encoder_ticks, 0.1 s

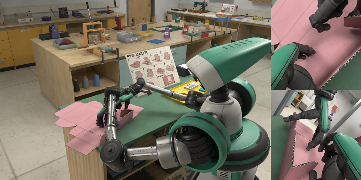R joints 63 29 -39 75 101 -66 -58, 604 -43 48, 10 46 -89, 16 87 47, 28, tips 16 17 107, 16 77 107, 6 44 74, -10 40 66, -22 39 59. L joints 75 24 -55 89 52 -96 39, 565 65 35, -29 5 -95, -94 18 30, 96, tips 15 14 122, 21 -107 124, 4 -111 124, -12 -108 121, -28 -106 101. Torso joints 193. Base. Camera -133 835 734, 52 -74 -43, -82 -58 0
2762,2373,1601,2905,3203,1295,1388,28,16,17,107,16,77,107,6,44,74,-10,40,66,-22,39,59,2904,2322,1423,3059,2635,951,2491,96,15,14,122,21,-107,124,4,-111,124,-12,-108,121,-28,-106,101,193,0,0,2048

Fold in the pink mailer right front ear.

2785,2334,1584,2864,3232,1228,1334,29,16,17,107,16,77,107,6,44,74,-10,40,66,-21,39,59,2901,2311,1418,3022,2651,945,2477,96,15,14,122,22,-107,124,4,-121,123,-12,-108,121,-28,-106,101,192,0,0,2048
